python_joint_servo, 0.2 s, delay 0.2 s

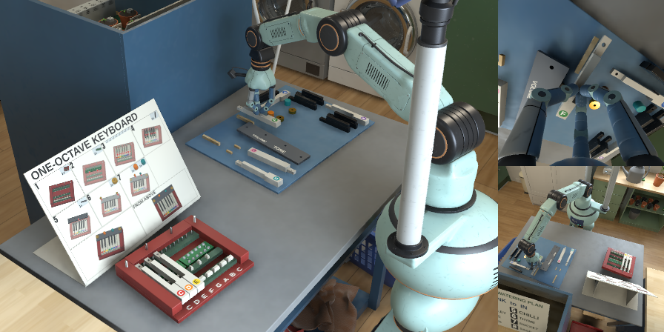R joints 7 62 52 1 62 79, 670 -78 64, 0 0 -100, 7 -100 0, 1, tips 0 -13 146, 6 3 146, -5 3 146. Torso joints 320. Base. Camera -576 1213 1140, 57 -57 -59, -70 -71 1
arm.servo_j([0.116, 1.088, 0.901, 0.014, 1.082, 1.376])
arm.gripper.move(0.001)
arm.move_thumb(0.000, -0.013, 0.146)
arm.move_index(0.006, 0.003, 0.146)
arm.move_middle(-0.005, 0.003, 0.146)
torso.move(0.320)
base.move(0.000, 0.000, 0.000)

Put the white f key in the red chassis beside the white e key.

arm.servo_j([0.116, 1.080, 0.901, 0.014, 1.091, 1.377])
arm.gripper.move(0.002)
arm.move_thumb(0.000, -0.002, 0.140)
arm.move_index(-0.009, -0.006, 0.136)
arm.move_middle(0.011, -0.006, 0.135)
